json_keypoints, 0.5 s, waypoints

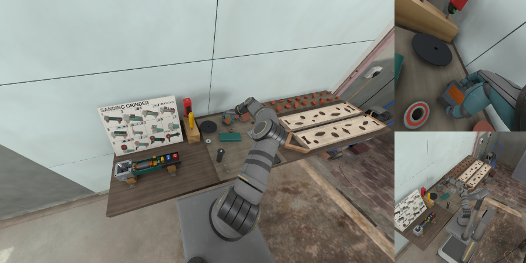R 579 -237 34, -1 0 -100, 84 54 0, 45, tips 13 11 105, 18 68 105, 3 69 106. Base. Camera 15 137 674, 63 -17 -76, -27 -96 0
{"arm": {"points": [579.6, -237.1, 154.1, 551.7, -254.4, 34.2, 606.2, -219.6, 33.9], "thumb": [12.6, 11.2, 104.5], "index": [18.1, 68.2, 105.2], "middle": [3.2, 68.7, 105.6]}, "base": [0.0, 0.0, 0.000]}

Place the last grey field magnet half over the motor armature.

{"arm": {"points": [593.9, -201.1, 266.2, 571.7, -211.7, 146.2, 615.6, -188.2, 146.3], "thumb": [13.6, 31.5, 100.5], "index": [17.7, 54.4, 103.3], "middle": [3.3, 59.9, 104.1]}, "base": [-0.1, 0.0, 0.000]}
